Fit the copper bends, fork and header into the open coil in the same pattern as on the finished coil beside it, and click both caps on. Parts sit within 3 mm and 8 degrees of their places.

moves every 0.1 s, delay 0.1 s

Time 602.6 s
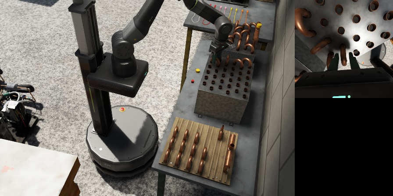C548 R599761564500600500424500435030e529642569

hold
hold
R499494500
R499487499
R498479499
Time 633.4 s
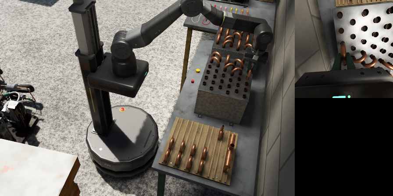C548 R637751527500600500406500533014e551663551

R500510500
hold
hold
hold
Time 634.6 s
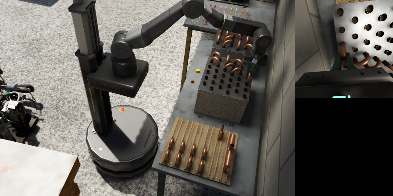C548 R637755527500600500406500533014e553666551

R499507500
R499510500
R498509500
R498509500
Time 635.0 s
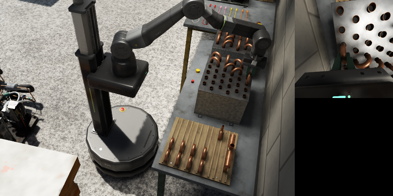C548 R637759527500600500406500533014e554667551

R498508499
R498505499
hold
hold
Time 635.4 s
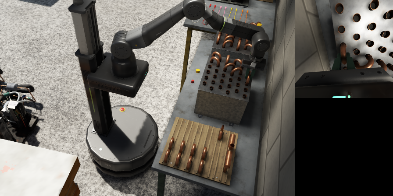C548 R637761527501600500406501533014e554668551

R498501499500500500516
hold
hold
hold
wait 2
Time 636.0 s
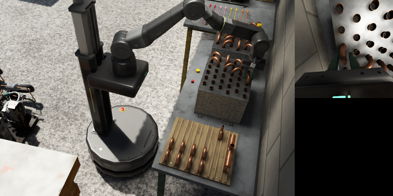C548 R637761527500600500406500533030e554668551

R499498500
hold
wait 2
R499493500
R499487500
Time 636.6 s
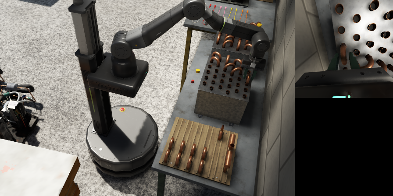C548 R637761527500600500406500533030e554667551

R498480499
R496477497
R489481487
R482488476
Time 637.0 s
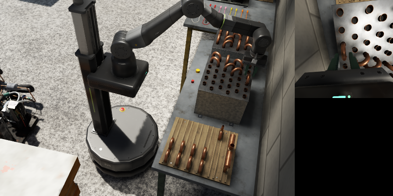C548 R637754527501600500406500533030e552665551

R474496466
R469503460
R467507458
R467510458
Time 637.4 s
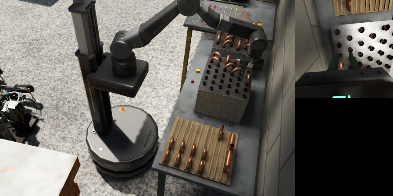C548 R627752513501600500406500533030e546659544

R468512459
R468513459
R468514459
R468516459
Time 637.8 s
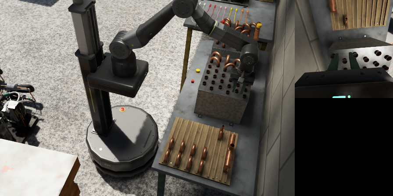C548 R613757494501600501406500533030e541656535

R469517460
R469517460
R469518460
R469519461
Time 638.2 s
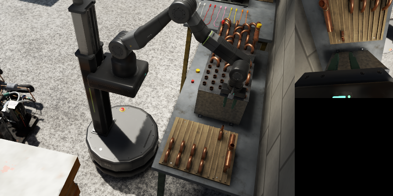C548 R598766473501600501406500533030e537657521

R469520462
R470521462
R471523462
R471525463
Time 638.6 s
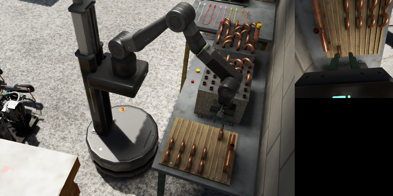C548 R586774458501600501406500533030e535661512

R473527466
R476528470
R484527480
R491524490
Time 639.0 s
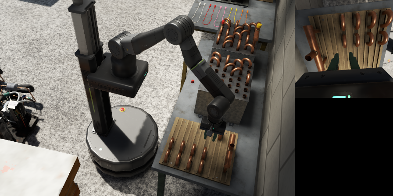C548 R574788441501600501406500533030e533671499

R496517497
R499510500
R500504501
hold
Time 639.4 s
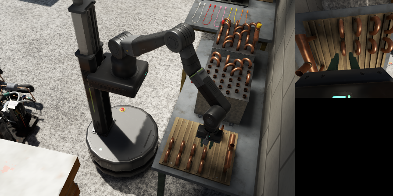C548 R573795439500600500406500533030e534674497

hold
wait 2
R500499502
R501499503
hold
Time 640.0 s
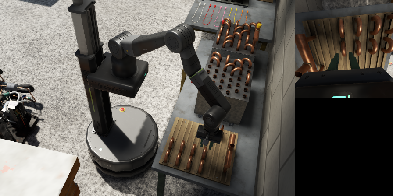C548 R573795440500600500406500533030e534674497

hold
hold
R499507501
R499517501
R500524501
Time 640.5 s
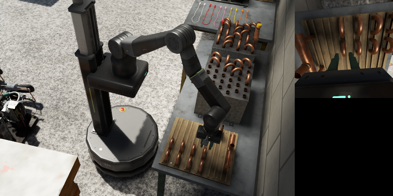C548 R573798440500600500406500533030e535675497

R500525501
R500520501
R499512501
R499504501
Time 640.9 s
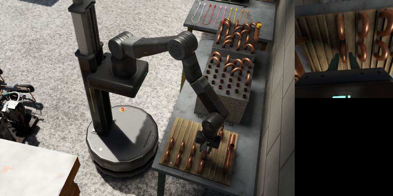C548 R573807440500600501406500533030e537682494

hold
hold
R500499501500500500470
hold
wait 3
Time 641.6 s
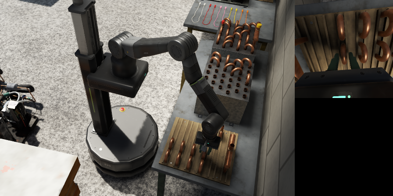C548 R573808440500600501406500533016e538683494

hold
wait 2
R499493501
R499485501
R500474503
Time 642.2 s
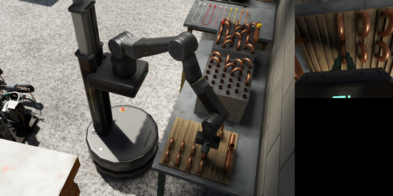C548 R573806440500600501406500533014e537681494

R501465507
R503457515
R505454523
R507455530
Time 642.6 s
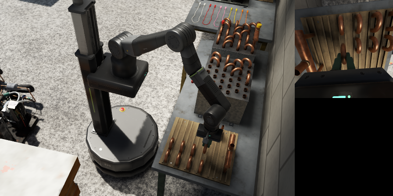C548 R574791444501600500406501533014e533668502

R508458535
R508461539
R509464542
R510467544
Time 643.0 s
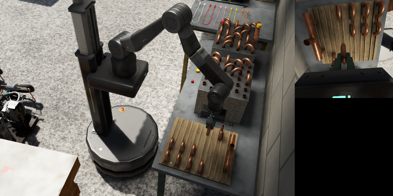C548 R578773460501600500406501533014e529654516

R511470545
R511472546
R510474548
R511476549
